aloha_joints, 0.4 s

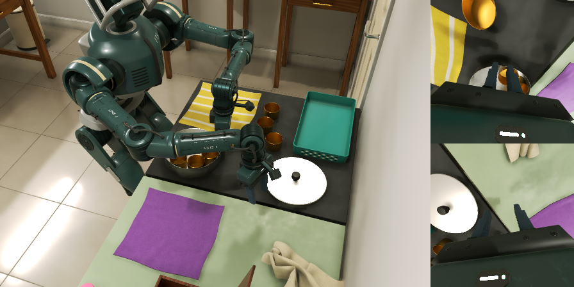R joints 87 24 -77 52 75 -90 38, 648 -223 108, 16 -3 -99, -19 -98 0, 50. L joints 89 6 -86 84 88 -94 100, 441 -48 92, 0 0 -100, 36 -93 0, 19. Torso joints 292. Base. Camera 917 -928 1057, -36 61 -70, 88 48 -2
[1.551, 0.103, -1.507, 1.470, 1.545, -1.632, 1.738, 0.18, 1.521, 0.414, -1.349, 0.908, 1.306, -1.575, 0.664, 0.45, 0.292, 0.000, 0.000, 0.000]

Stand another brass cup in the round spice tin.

[1.536, 0.269, -1.501, 1.430, 1.528, -1.627, 1.530, 0.18, 1.523, 0.414, -1.348, 0.908, 1.307, -1.577, 0.664, 0.45, 0.291, 0.000, 0.000, 0.000]
